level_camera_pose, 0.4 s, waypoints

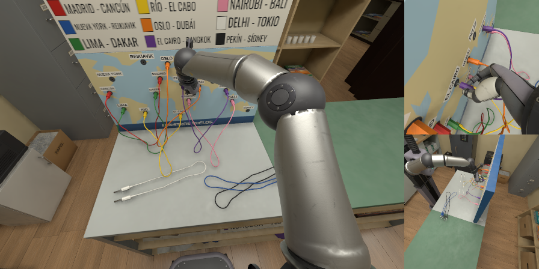R -74 342 560, -60 50 63, 70 71 10, 2, tips 12 30 104, 13 51 105, 5 37 53, -8 36 47. Base. Head -6 49. Camera 609, 0 75 66, 100 0 0
R482585390440550563570571510002t500500500i500500500m500500500r500500500 B500500500 E500500

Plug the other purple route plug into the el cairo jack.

R480585395440550563570571510000t506527486i506471484
